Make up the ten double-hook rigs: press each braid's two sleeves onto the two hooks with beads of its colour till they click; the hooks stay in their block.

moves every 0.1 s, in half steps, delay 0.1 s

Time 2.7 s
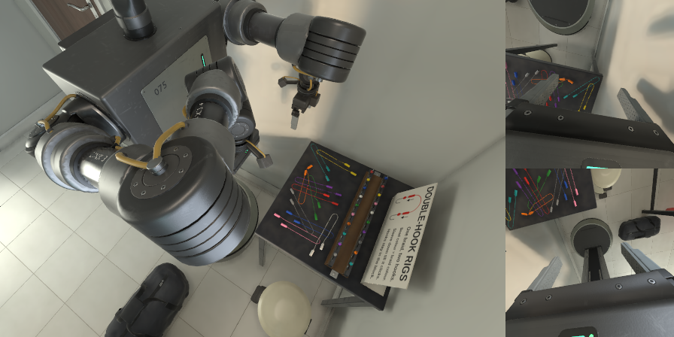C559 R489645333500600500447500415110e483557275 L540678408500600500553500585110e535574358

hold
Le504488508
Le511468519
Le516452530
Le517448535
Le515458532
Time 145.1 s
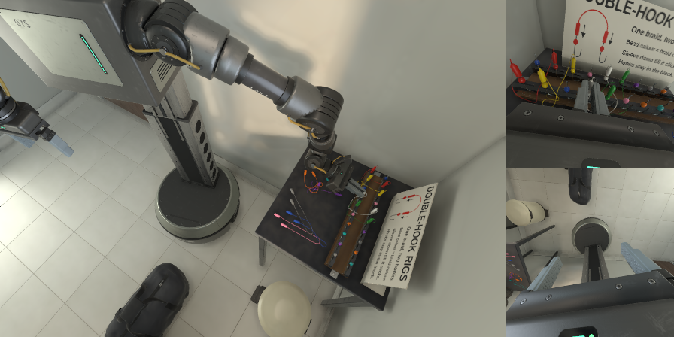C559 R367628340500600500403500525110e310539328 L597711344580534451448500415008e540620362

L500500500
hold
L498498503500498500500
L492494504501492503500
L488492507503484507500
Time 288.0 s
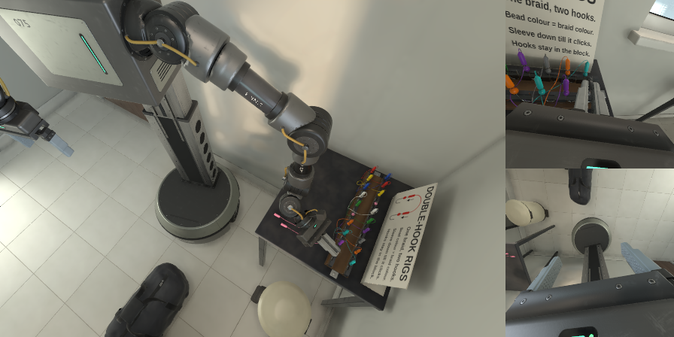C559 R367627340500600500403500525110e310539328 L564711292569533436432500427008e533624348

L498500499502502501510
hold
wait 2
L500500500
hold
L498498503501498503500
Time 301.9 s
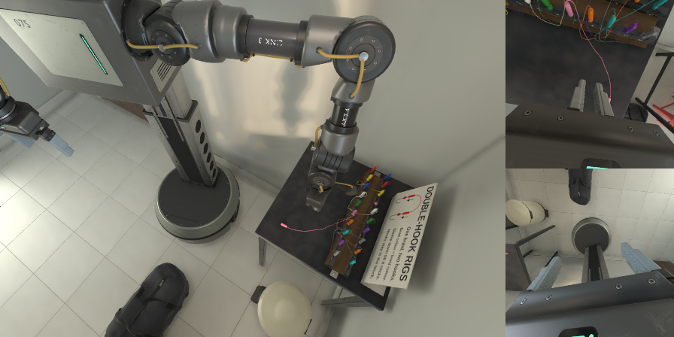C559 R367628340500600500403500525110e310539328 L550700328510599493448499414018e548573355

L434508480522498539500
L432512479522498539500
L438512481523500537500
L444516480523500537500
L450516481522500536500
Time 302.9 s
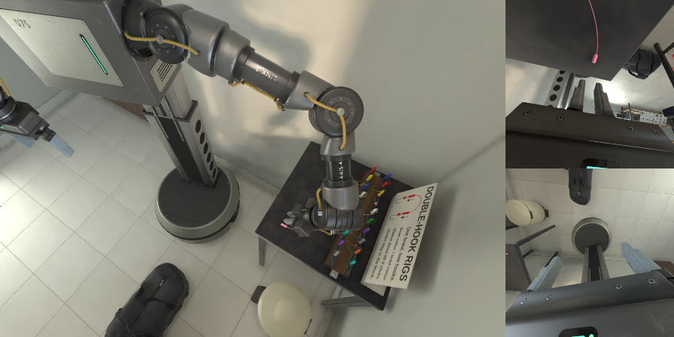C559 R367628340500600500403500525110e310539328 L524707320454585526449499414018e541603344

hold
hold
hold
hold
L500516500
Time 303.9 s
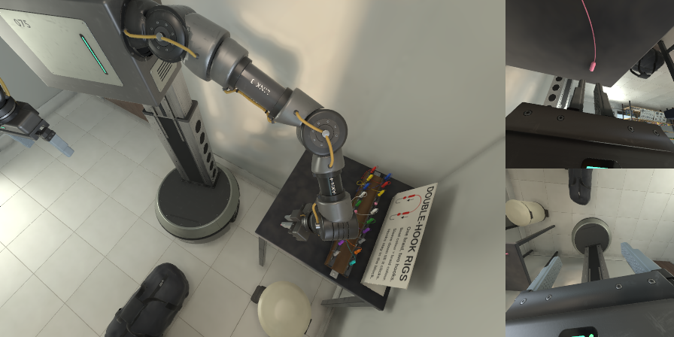C559 R367628340500600500403500525110e310539328 L524716320452583528449500414018e535613339

L500542500
L500534500
L500522500
L500512500
hold
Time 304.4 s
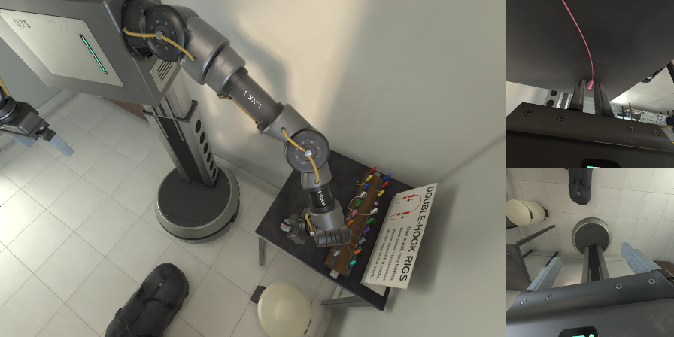C559 R367628340500600500403500525110e310539328 L524725319453584528449500414018e528621334

hold
hold
hold
L500502500500500500489
hold
hold
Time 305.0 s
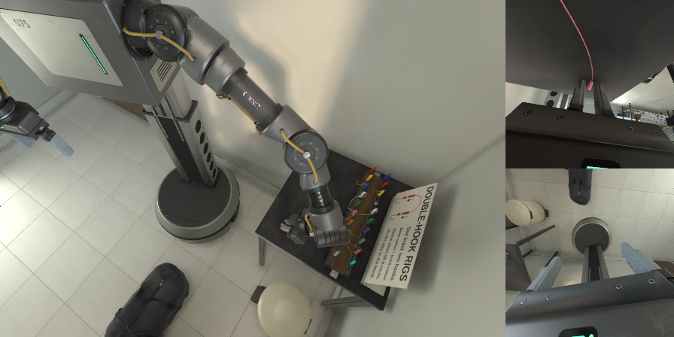C559 R367628340500600500403500525110e310539328 L524725320453584528449500414015e527622334

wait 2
L500502500500500500497
L502492501
L505474503498500496500
L513458509495500489500
L522448510488502478500
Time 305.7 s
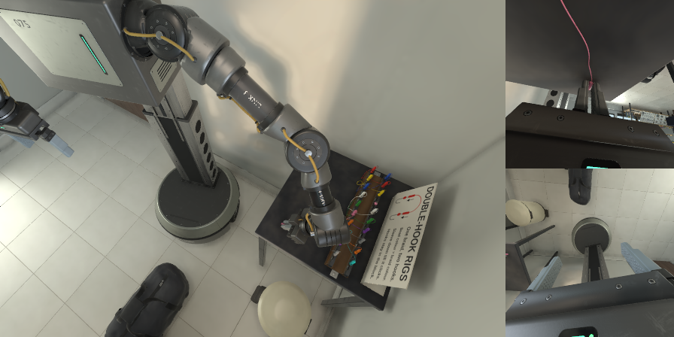C559 R367628340500600500403500525110e310539328 L524724320453584527450500414007e529620336

L530446513482502469500
L539446514477500466500
L548450518477500466500
L558456521477500466500
L567462525478500464500
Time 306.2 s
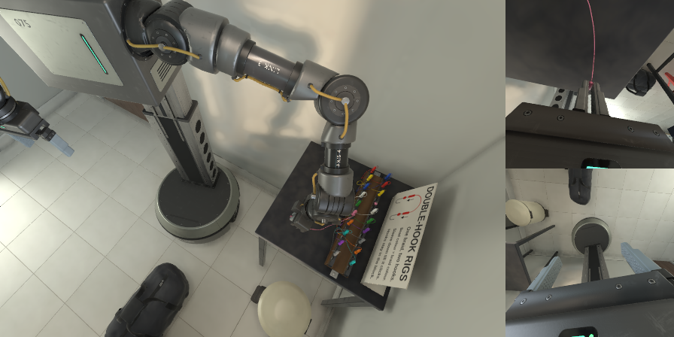C559 R367627340500600500403500525110e310539328 L532712323476596515449500414007e545596351

L575466528478500464500
L581470530478500464500
L586474530478500464500
L590478531478502464500
L594482531478502464500
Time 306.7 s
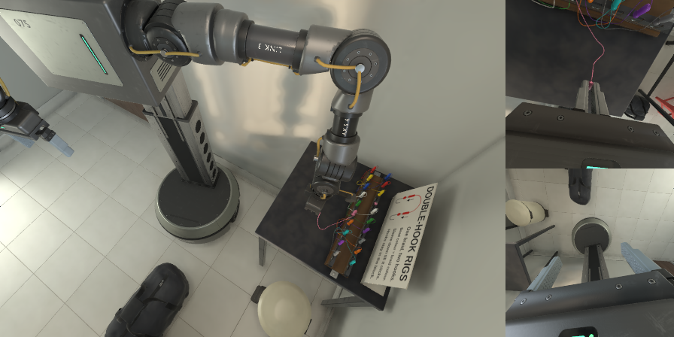C559 R367628340500600500403500525110e310539328 L550704329505600497449500414007e548575353

L597486528478500464500
L598488526478500464500
L599492525477500463500
L597494524477502463500
L592500520477502463500
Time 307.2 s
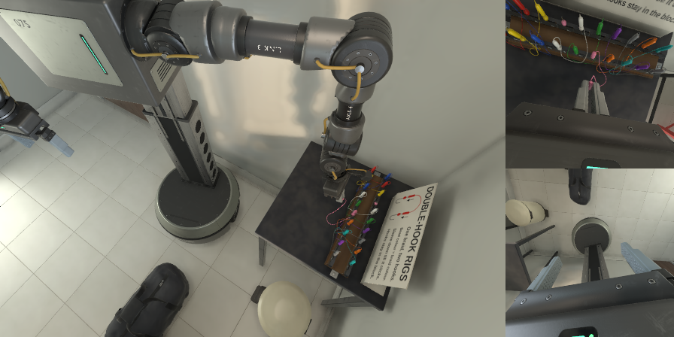C559 R367628340500600500403500525110e310539328 L574700336534592479448500415007e548573354

L590502516478500461500
L586506511479500462500
L583508505477500463500
L574512501478502464500
L563514496479500467500
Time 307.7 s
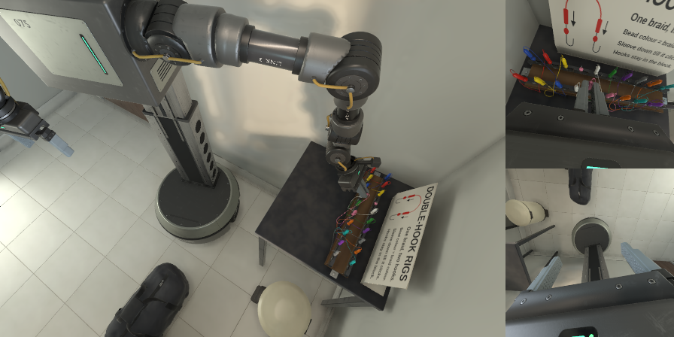C559 R367628340500600500403500525110e310539328 L595700339559572464448500415007e549586358

L553514492484500473500
L544514488491500482500
L529512488
hold
hold
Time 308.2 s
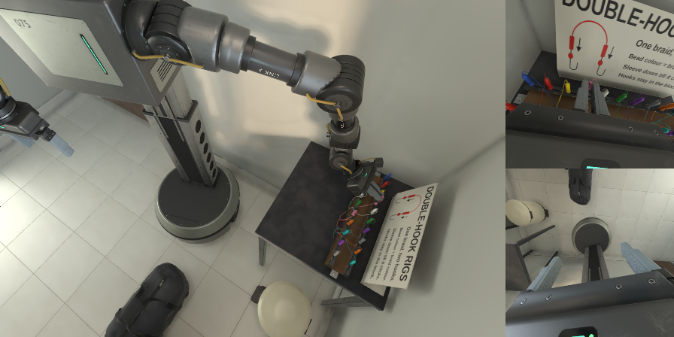C559 R367627340500600500403500525110e310539328 L608703337571555456447501415007e547600363

hold
hold
hold
L500502500
L500506500
L500510500
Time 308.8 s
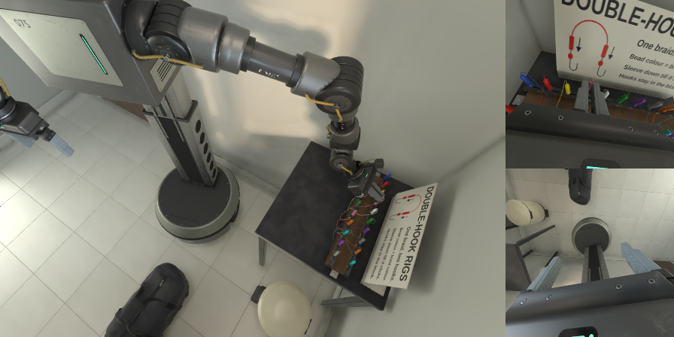C559 R367628340500600500403500525110e310539328 L608704337571555456447501415007e547601363

L500512500
L497514501
L497514501
L500512500
L500512500
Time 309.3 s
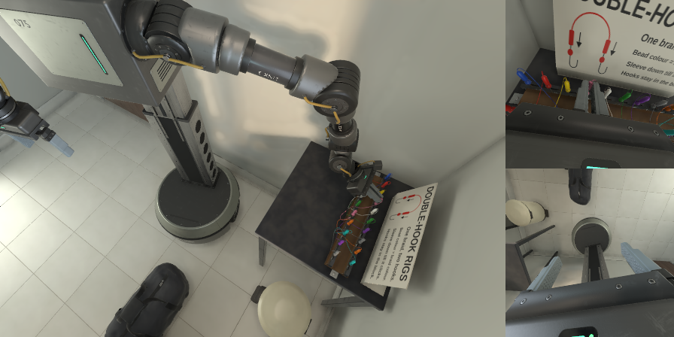C559 R367628340500600500403500525110e310539328 L608707337571555456447501415007e546604364

L500512500
L499514502
L500516500
L498518499
L498520499499500502500
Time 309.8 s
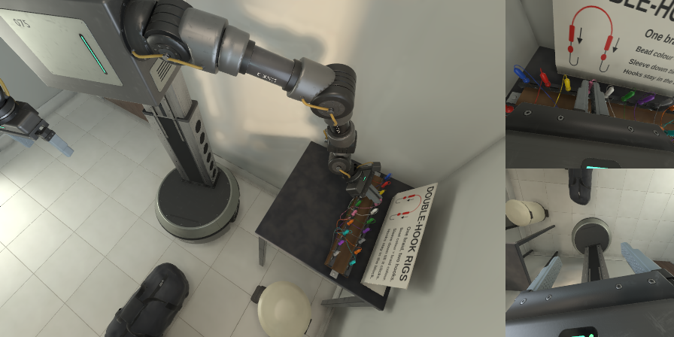C559 R367628340500600500403500525110e310539328 L608709337572554456447501415007e545607364

L497522501
L500522500e492520497
L497520501
hold
L497516501
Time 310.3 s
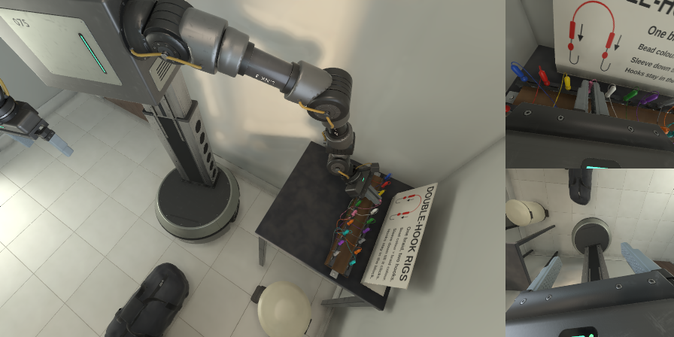C559 R367627340500600500403500525110e310539328 L608711337572553456447500415007e544610364

L498510499
L498506499
L498502499
L498502499
L498502499
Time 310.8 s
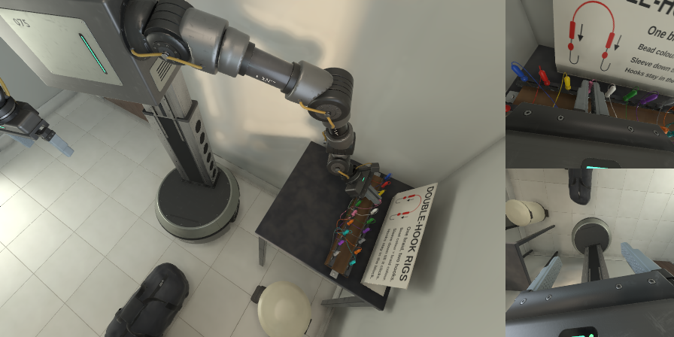C559 R367628340500600500403500525110e310539328 L608711337572553456448500415007e545609364

hold
hold
L500500500500500500500
hold
hold
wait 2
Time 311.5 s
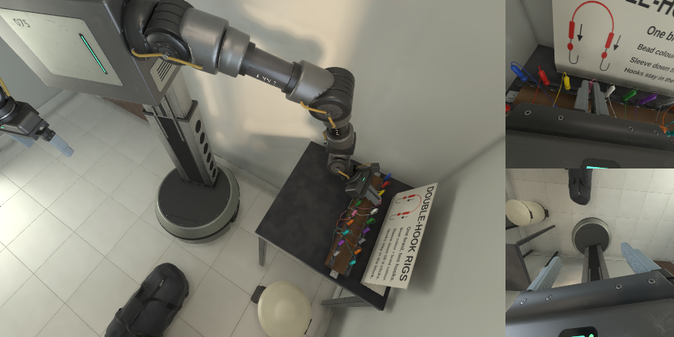C559 R367628340500600500403500525110e310539328 L608710337572554456447500415007e545609364

L500500500
hold
hold
L500500500500500500511
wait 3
L496496502
L483486511502500504500
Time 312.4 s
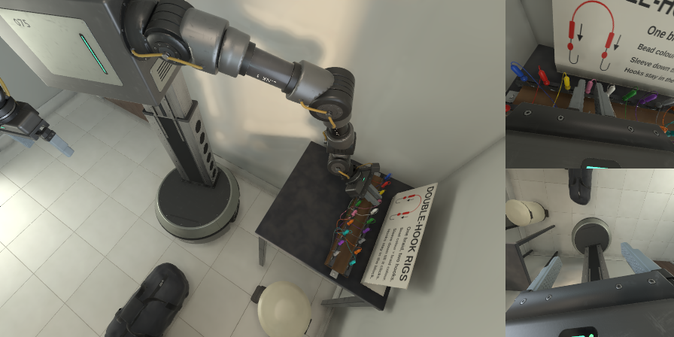C559 R367628340500600500403500525110e310539328 L608711337572554456447500415018e545609364

L468472520504500508500
L447456530508500510500
L431446539507502512500
L417442546507502514500
L411444547509500516500
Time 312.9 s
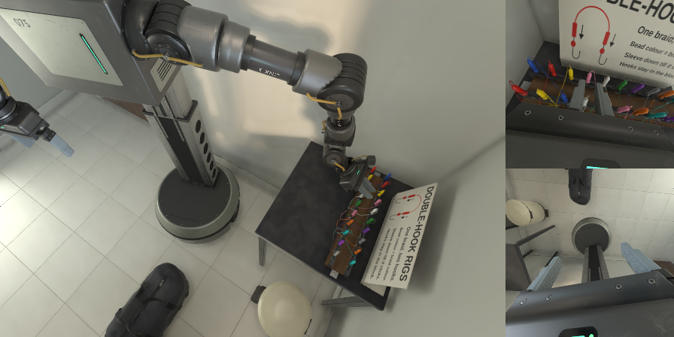C559 R367628340500600500403500525110e310539328 L599703342568560458447500415018e548596361

L405448545511500517500
L402454543511500519500
L404464537511502519500
L411476530513502520500
L435496519509502518500
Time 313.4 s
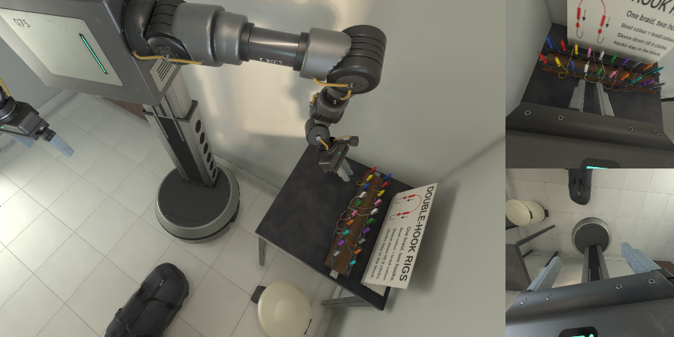C559 R367628340500600500403500525110e310539328 L577691353559572464447500415018e549580358

L462512511507500514500
L485516504
hold
L499502502
hold
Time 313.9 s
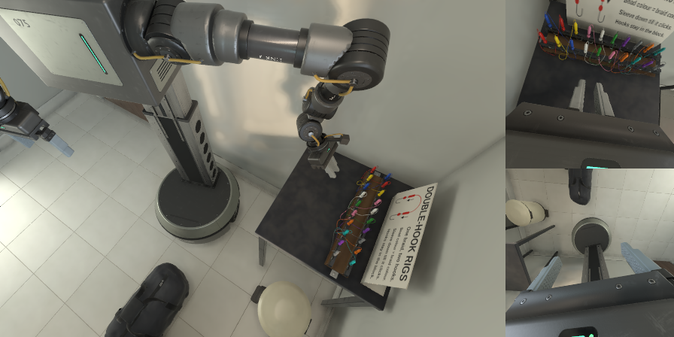C559 R367628340500600500403500525110e310539328 L568692355552579468447500415018e549577357

hold
hold
hold
hold
hold
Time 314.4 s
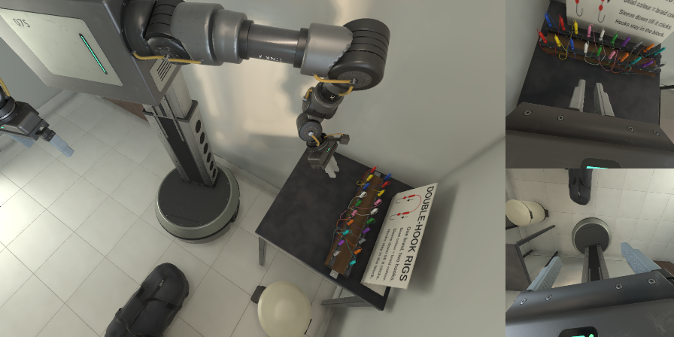C559 R367628340500600500403500525110e310539328 L568692355552579468447500415018e549577357

hold
hold
hold
hold
hold
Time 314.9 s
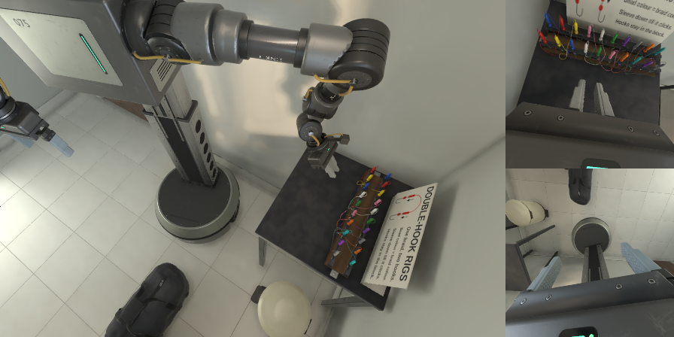C559 R367628340500600500403500525110e310539328 L568692355552579468447500415018e549577357

hold
hold
hold
hold
hold
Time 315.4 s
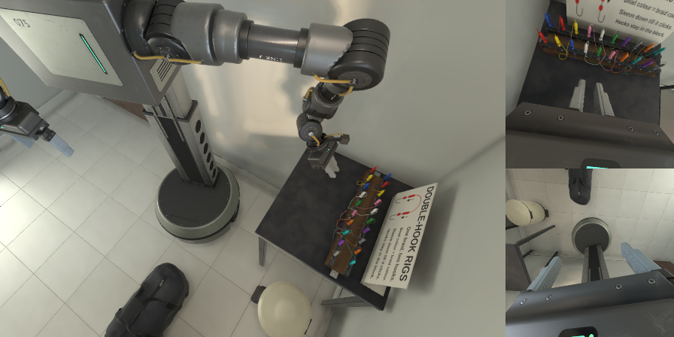C559 R367628340500600500403500525110e310539328 L568692355552579468447500415018e549577357

done
